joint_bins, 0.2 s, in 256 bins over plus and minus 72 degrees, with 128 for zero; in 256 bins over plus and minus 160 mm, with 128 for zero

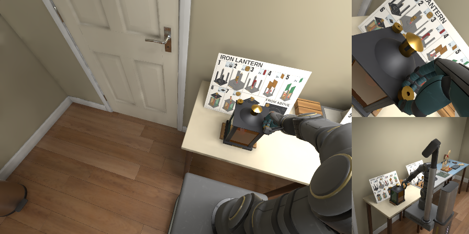R joints 24 -3 2 136 49 20 -68, 412 -79 194, -2 1 -100, 100 6 -2, 17, tips 9 24 104, 20 53 105, 6 56 105. Torso joints 568. Base. Head 16 56. Camera 8 179 748, 54 15 -83, 28 -96 0

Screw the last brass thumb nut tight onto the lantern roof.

162 124 168 130 89 121 189 6 129 131 127 128 127 127 128 126 127 128 128 128 128 128 128
